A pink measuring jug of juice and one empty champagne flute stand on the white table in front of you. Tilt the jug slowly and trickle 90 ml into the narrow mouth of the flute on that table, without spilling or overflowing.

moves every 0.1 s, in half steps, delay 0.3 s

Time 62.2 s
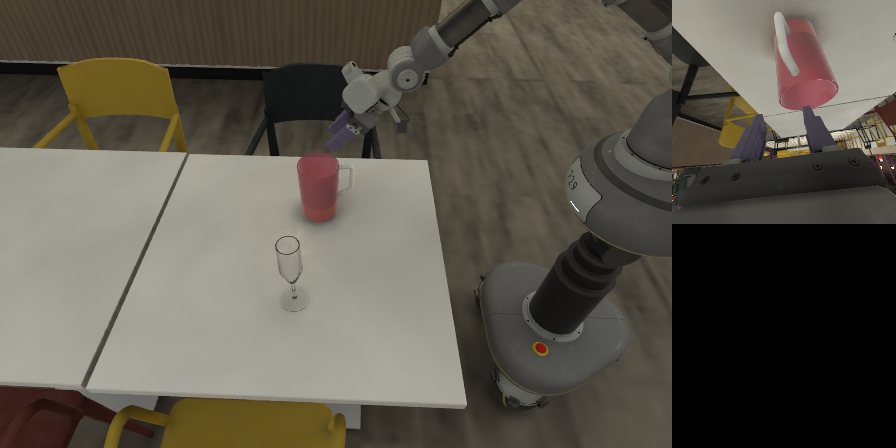C547 R501644448435576504495500400052e604544441

hold
R492514499
R484530498500500500497
R474550500
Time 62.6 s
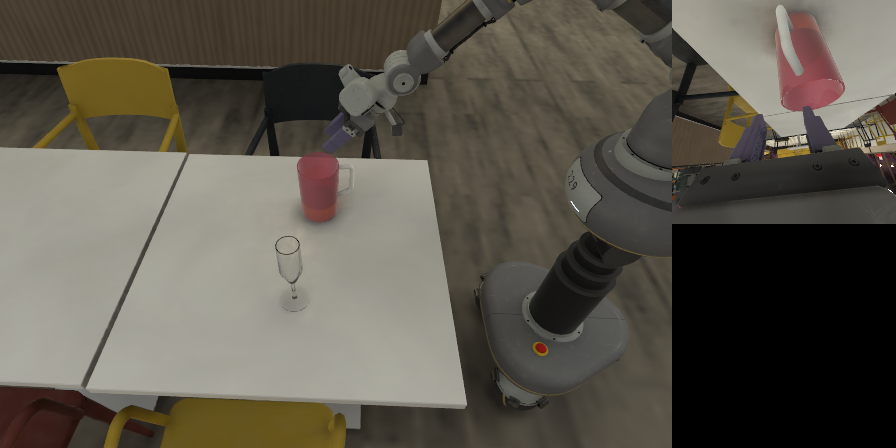C547 R500645448434575504495500400052e603547442

R465564499500500500493
R464568501
R464568499500500500490
R468558501
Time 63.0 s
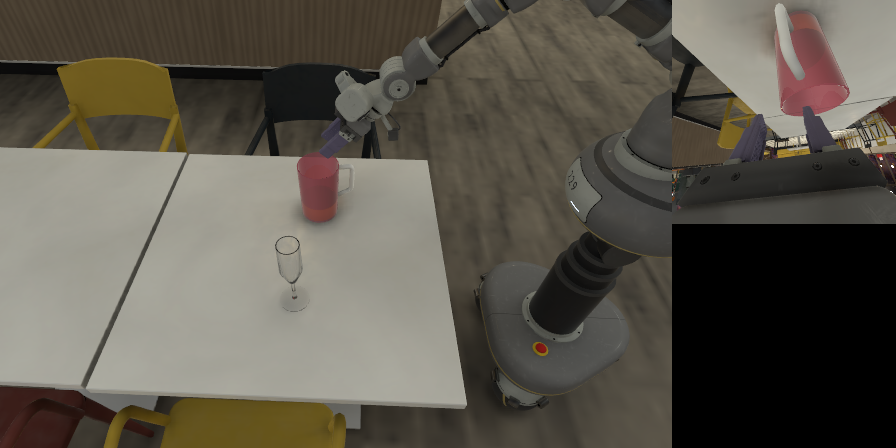C547 R497650448435576504494500400052e601550442

R474546500
R484530500
hold
hold
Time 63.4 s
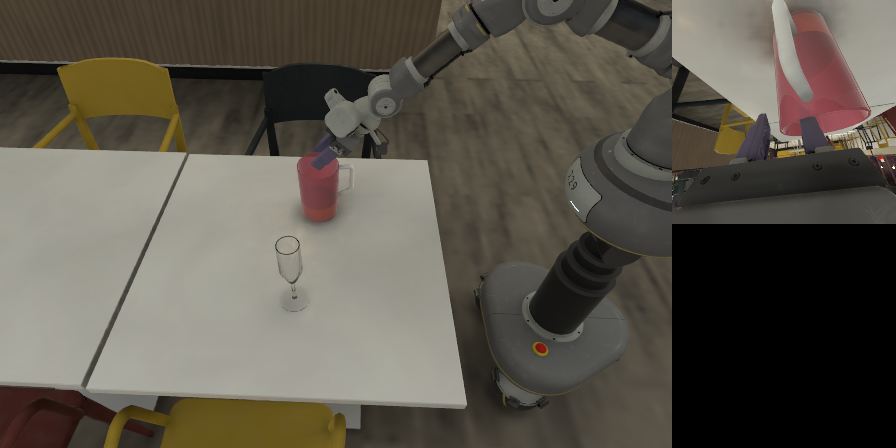C547 R492660448435576504494500400042e596561442

R500500500500500500460
R500498500500500500460
R500498500500500500460
hold
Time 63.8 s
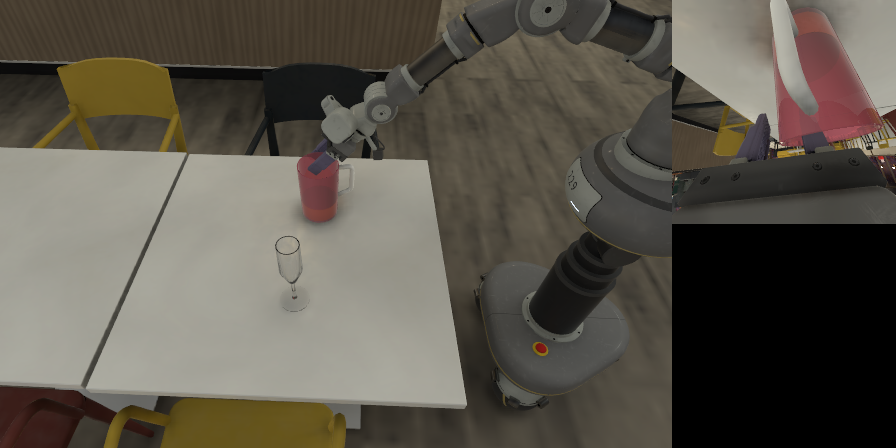C547 R490662448435576504494500400042e595565442

hold
R500500500500500500476
hold
hold
hold
